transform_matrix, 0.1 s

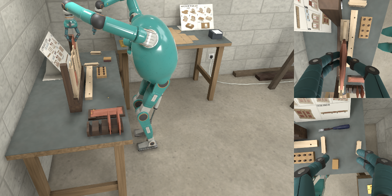R 404 -406 1023, 30 0 -95, -3 -100 -1, 68, tips 0 -43 145, 12 42 146, -12 42 146. L 547 7 1108, 1 1 -100, -100 1 -1, 10, tips 0 14 145, 12 -13 146, -12 -13 146. Base. Camera 352 1660 1703, -17 -80 -57, -98 20 1
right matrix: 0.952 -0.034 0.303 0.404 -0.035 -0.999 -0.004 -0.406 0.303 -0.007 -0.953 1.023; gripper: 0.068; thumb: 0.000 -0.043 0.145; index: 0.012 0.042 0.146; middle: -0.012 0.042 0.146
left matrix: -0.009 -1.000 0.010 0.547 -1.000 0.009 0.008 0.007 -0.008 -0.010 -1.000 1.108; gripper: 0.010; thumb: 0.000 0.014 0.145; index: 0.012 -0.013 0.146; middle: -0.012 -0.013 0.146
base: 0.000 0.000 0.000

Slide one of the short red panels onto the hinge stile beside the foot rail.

right matrix: 0.953 -0.035 0.302 0.404 -0.035 -0.999 -0.004 -0.406 0.302 -0.007 -0.953 1.023
left matrix: -0.009 -0.998 0.065 0.548 -1.000 0.009 0.002 0.007 -0.002 -0.065 -0.998 1.082; gripper: 0.000; thumb: 0.000 -0.013 0.130; index: 0.012 0.009 0.136; middle: -0.012 0.009 0.135
